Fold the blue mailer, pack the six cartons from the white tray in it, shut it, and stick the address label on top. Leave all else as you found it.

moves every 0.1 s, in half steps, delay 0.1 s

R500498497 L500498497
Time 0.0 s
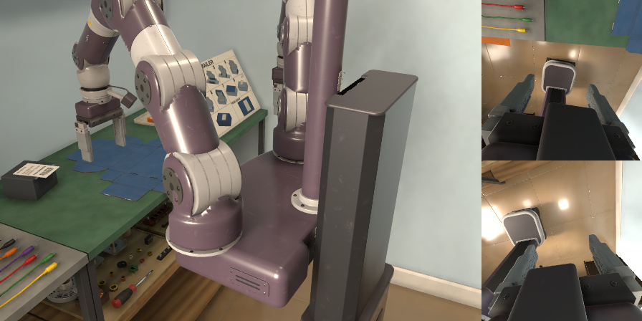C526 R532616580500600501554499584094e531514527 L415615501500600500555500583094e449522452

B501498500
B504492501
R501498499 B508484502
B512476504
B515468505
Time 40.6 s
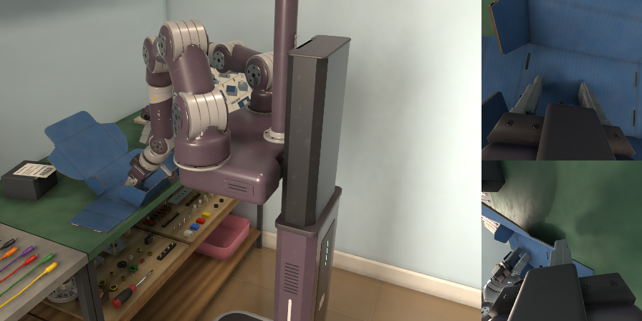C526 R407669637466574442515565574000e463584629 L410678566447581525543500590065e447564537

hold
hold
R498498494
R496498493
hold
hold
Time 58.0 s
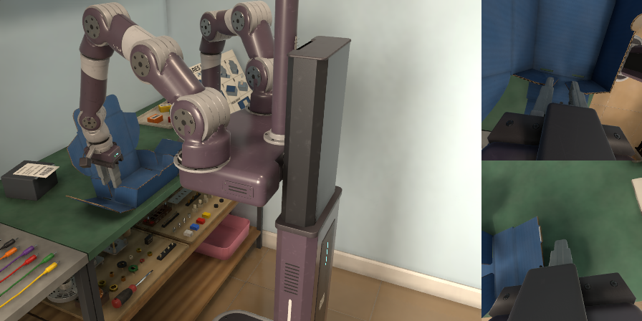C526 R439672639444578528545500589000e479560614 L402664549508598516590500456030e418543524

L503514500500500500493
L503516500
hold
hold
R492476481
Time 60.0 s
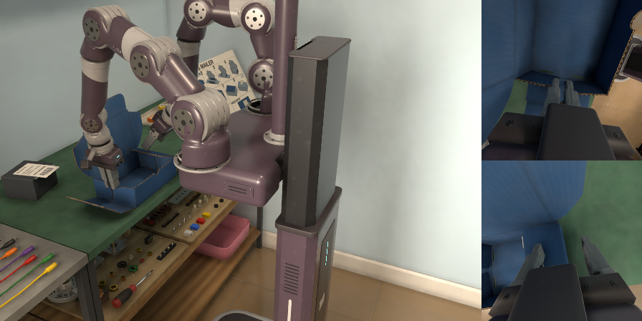C526 R421655604444577529545500589069e469544582 L402666550508598516590500456012e418545525

R501552494
R504550502499500498483
R508548506499500498500
R508544509500500500486e494542512 Le495508504
R506530508502500499500
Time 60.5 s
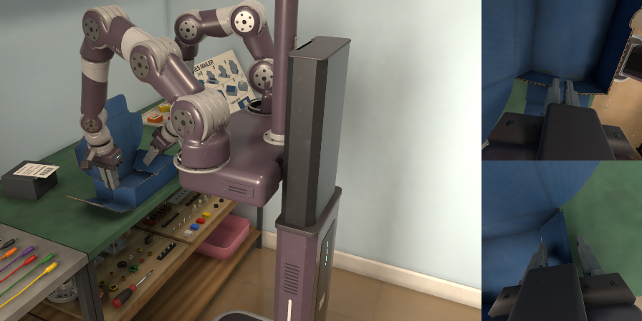C526 R420669601443578528545500590053e463556583 L402666550508598516590500456011e418545525

R505514506505500496487
R504504505507500496500
R505504506507500496490
hold
R504504505503502495490
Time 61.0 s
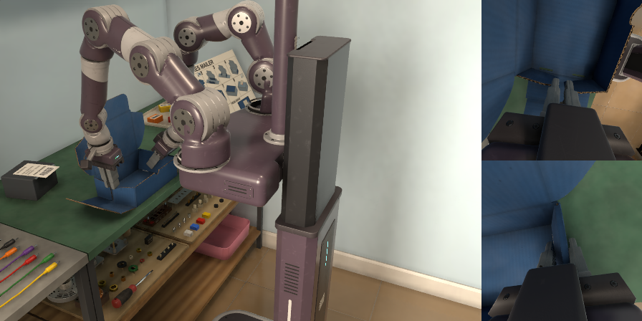C526 R420673603443577529544498590026e462560583 L402666550508598516590500456013e418545525

R504502505505502493490
R503500503506502495490
R503500503506502495490
R503502503506502495490
R503502503506502495490
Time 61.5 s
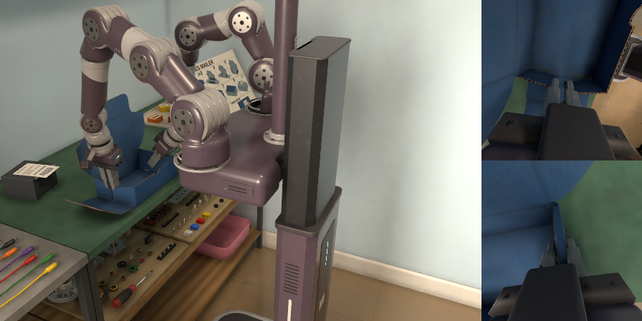C526 R421673603443577529544498590021e463560583 L402666550508598516590500456012e418545525

R503502503506502495490
hold
hold
hold
hold
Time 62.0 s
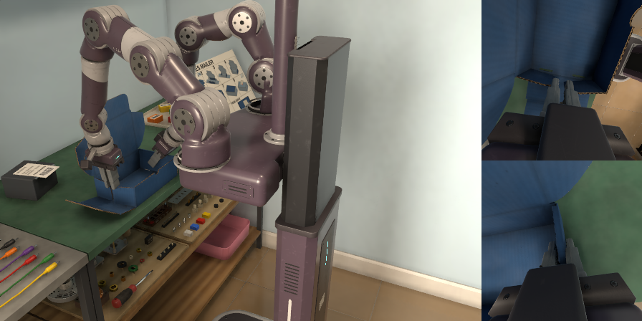C526 R421673603443577529544498590018e463560584 L402666550508598516590500456012e418545525

R501512502506502495508
R501520502
R503524500505502496508
R503524500
R501520502503502497508 L503508500
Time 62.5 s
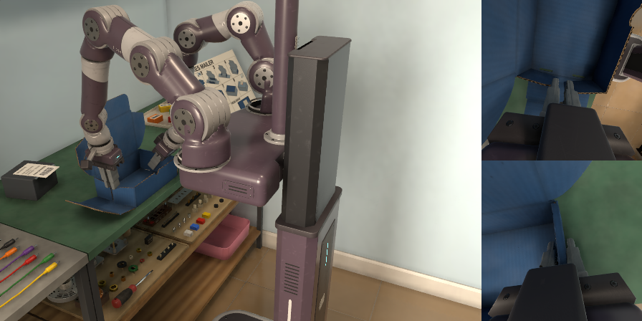C526 R421675603445578530544496590021e462561583 L402666550508598516590500456013e418545525

hold
hold
R501508502504502502490
R501502502
R501496502
R500490500
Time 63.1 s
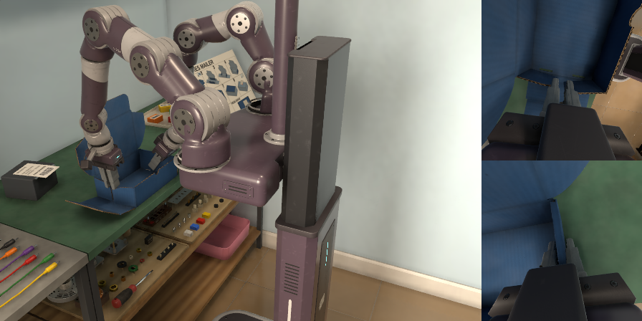C526 R421675603445578529544497590018e462561584 L402666550508598516590500456013e418545525

R500488500506500501500
hold
R500494503
hold
hold
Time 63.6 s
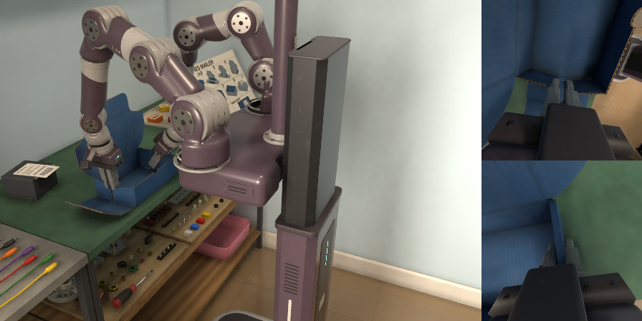C526 R421673603446579530544496590016e462560583 L402666550508598516590500456012e418545525

R500498500
hold
R500498500504500502490
hold
hold
R500498500504500502493
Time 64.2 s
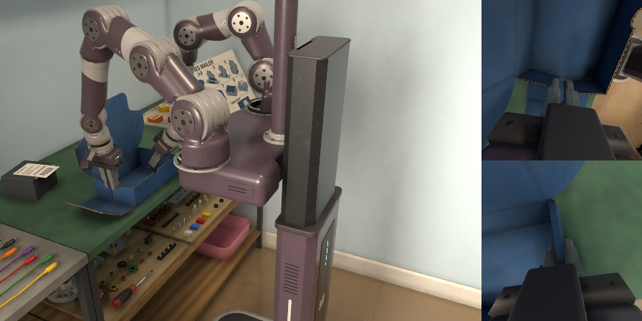C526 R421673603446579530544496590014e462559583 L402666550508598516590500456012e418545525

hold
hold
hold
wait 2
R500508500503500503508
R500516500
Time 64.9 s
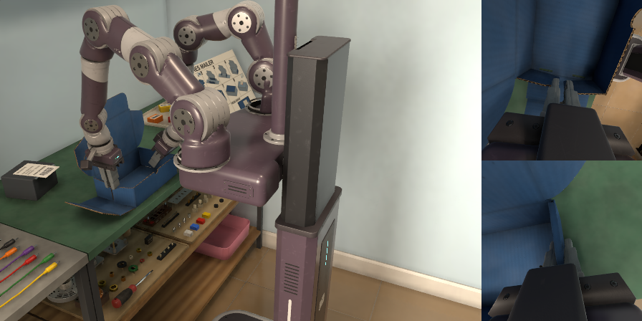C526 R421673603446579530544496590013e462559583 L402666550508598516590500456012e418545525

R500520500
R500516500504502502508
hold
R502514499
hold
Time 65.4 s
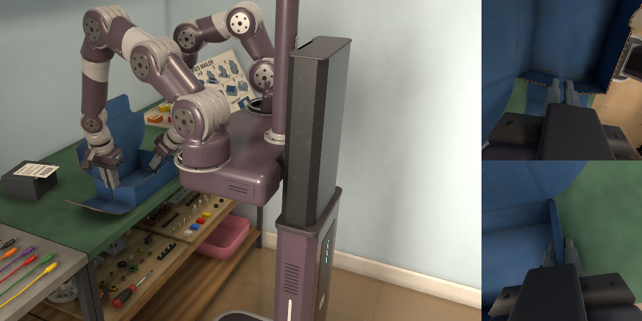C526 R421675604446578530544496590015e461562584 L402666550508598516590500456012e418545525

hold
hold
hold
L498472491507486496503
L494442479516472495497
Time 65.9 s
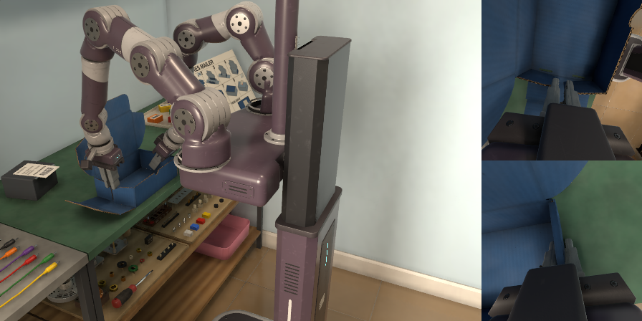C526 R421675604446578530544496590015e461562584 L402666550508598516590500456012e418545525

R499512498 L484440464522458495500
L480462450523450497500
L473482442523446499500
L471492436521444501500
L471494436520444502500
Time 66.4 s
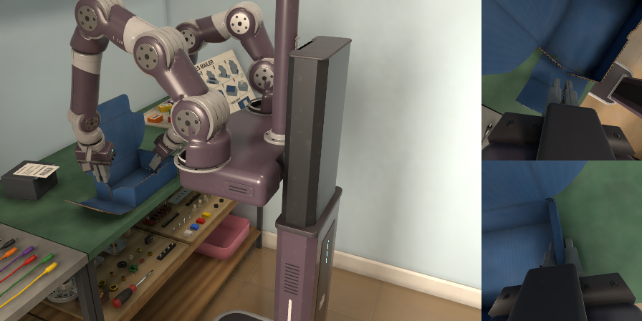C526 R421676604446579530544496590015e461562584 L398656541500593536600503493009e419536509

L471494436520444502491
L471498439519444505500
L472502443518442506500
L472510450515442506500
L472518456512442505500
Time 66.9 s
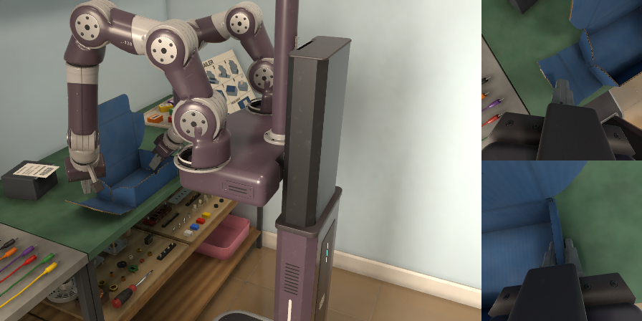C526 R421676604446579530544496590015e461562584 L391655526479586546592502538000e421538494

L472526466511442507500
L471536474509440508500
L475554492506442508500
L481568508505450506500
L489548509503468503500
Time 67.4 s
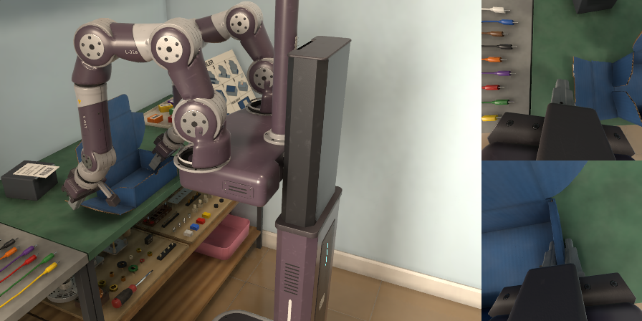C526 R421676604446579530544496590015e461562584 L383663517449579534556500583000e422549495

L497518505
hold
hold
hold
hold
L500502503
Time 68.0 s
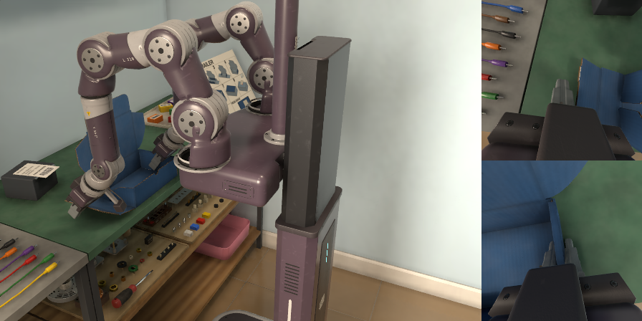C526 R421676603446579530544496590015e461562584 L381670518443578527544500590000e421556500

L498502504
hold
hold
hold
L509478521
L517456543500498500500
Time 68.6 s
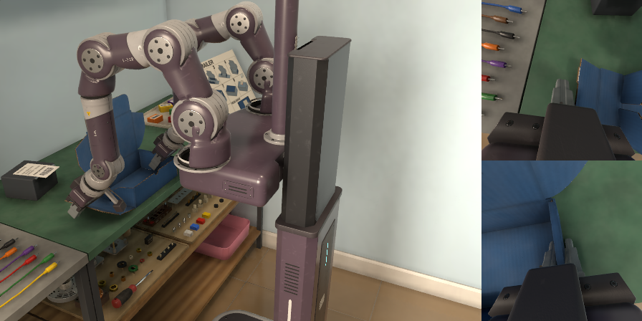C526 R421676603446579530544496590015e461562584 L381670519443578527544500590000e421556500

L523444553
L524444555
L527452561
L528458565502502499514
L531468570502502499509
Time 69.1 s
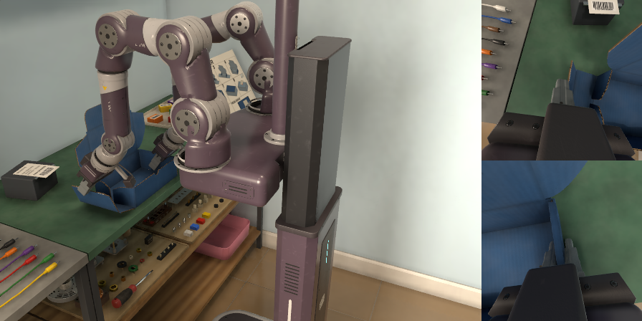C526 R421676603446579530544496590015e461562584 L387657531443578526543501590000e431544509

L531478573503500500523
L531494573
L530508568500502500540
L524524558500502500540
L517536543502500499540
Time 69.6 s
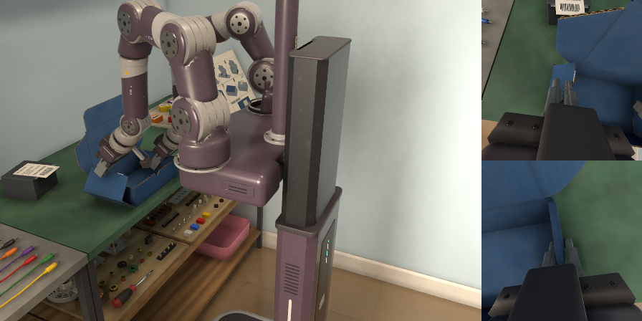C526 R421676603447579530544496590015e461562583 L395653548443578526543501590022e440541520

L513550528502500499522
L510556518
L505554506500502500492
L500552497500502500483
L497556487
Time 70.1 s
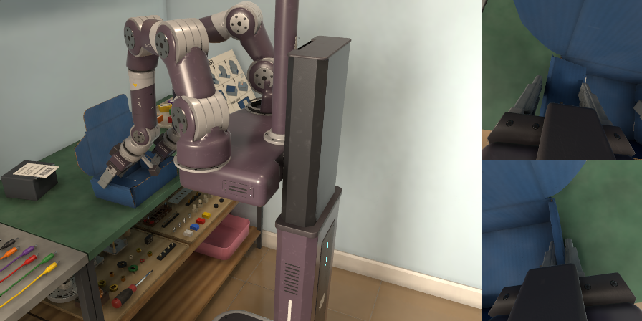C526 R421676603446579530544496590015e461562583 L398664555443577527543501590067e439552529

L495554484499500498486
L493534488497500500500
L498514491494500502487
L498504494493500504500
L499502493494500502493
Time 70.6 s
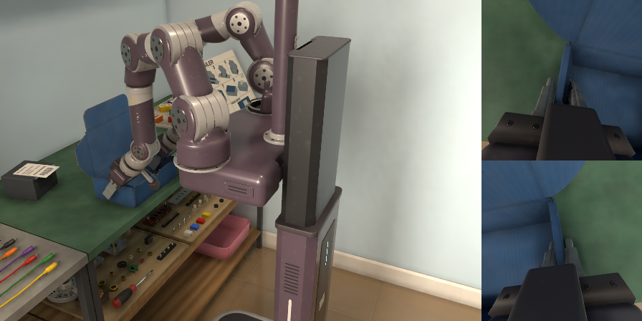C526 R421676603446579530544496590015e461562583 L397674553442578525543503590026e436561531

L499500496496500501500
L499500496497500500490
L499498496497500500490
L500496500497498500492
hold
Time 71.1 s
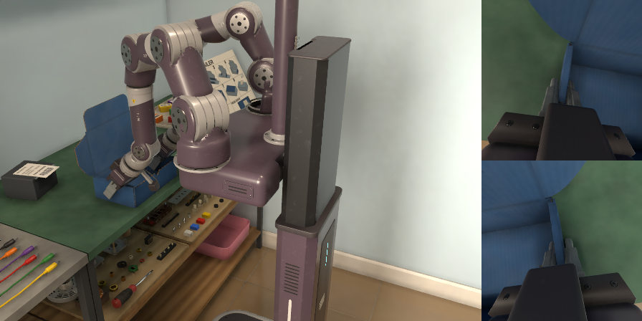C526 R421676603446579530544496590015e461562584 L397675552442577525544505590015e436561531

hold
hold
L499508498496498501497
L499516498
L499520498496498501508
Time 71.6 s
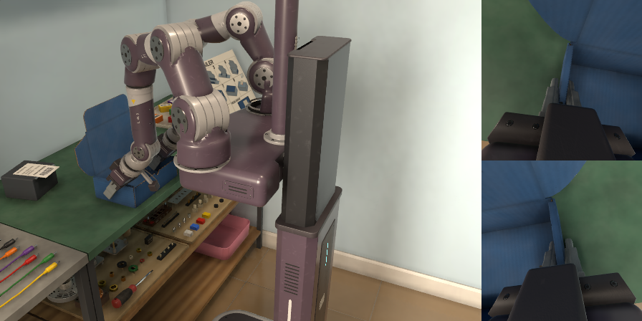C526 R421676603446579530544496590015e461562584 L397675552442577525544504590014e436561531

L499524498
L499520498500498503508
hold
hold
R501502502 L497506500
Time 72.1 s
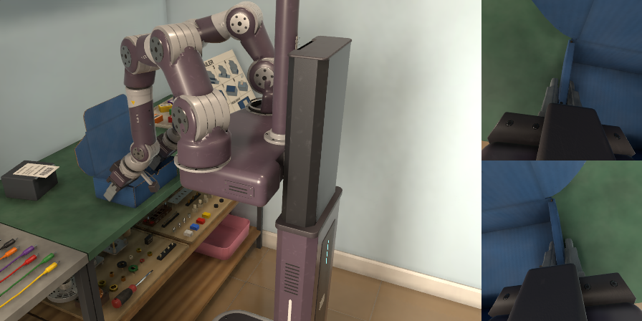C526 R421676603446579530544496590015e461562584 L397676552443579524544505590015e435562532

R501496504 L497498503
R498494517 L494496515
R498494533 L494496531
R498496548 L494498549
R497498559 L492500560
